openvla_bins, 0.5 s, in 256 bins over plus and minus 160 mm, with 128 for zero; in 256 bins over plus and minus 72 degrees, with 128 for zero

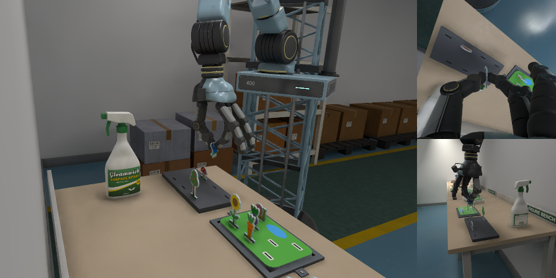R 18 7 860, 5 97 23, 86 8 -50, 0, tips 0 -11 175, 30 96 176, 0 8 177, -30 96 176. Camera 396, 5 -96 -27

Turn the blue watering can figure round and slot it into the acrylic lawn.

158 143 68 124 190 146 0 128 128 128 128 128 128 128 128 128 128 128 128
